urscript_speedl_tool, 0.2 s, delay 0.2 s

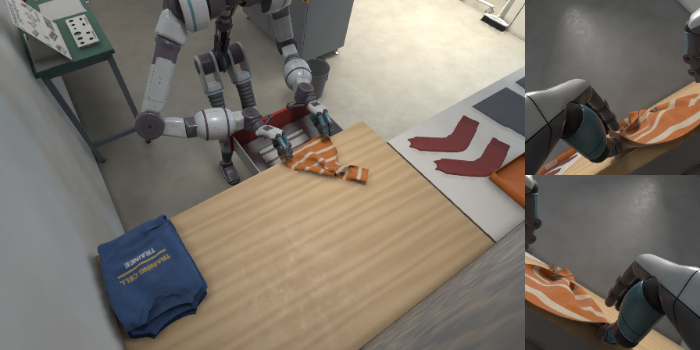R 105 1132 873, 49 59 -65, 36 -81 -46, 33, tips 21 20 153, 30 71 155, 6 74 154. L 285 1128 993, 34 58 -74, -25 81 53, 16, tips 21 -39 153, 30 -73 155, 6 -77 155. Base. Camera 1971, 0 83 56, 100 0 0

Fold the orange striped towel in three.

speedl(in_tool([0.000, 0.000, 0.000, 0.00, 0.00, 0.00]), a=5) # right
rq_move(205) # right
set_thumb([0.000, 0.000, 0.000]) # right
set_index([0.000, -0.017, -0.004]) # right
set_middle([0.000, -0.016, 0.000]) # right
speedl(in_tool([0.000, 0.000, 0.000, 0.00, 0.00, 0.00]), a=5) # left
rq_move(255) # left
set_thumb([0.001, -0.015, 0.000]) # left
set_index([0.000, 0.021, 0.001]) # left
set_middle([0.002, 0.017, 0.000]) # left
set_base([0.000, 0.000, 0.00])
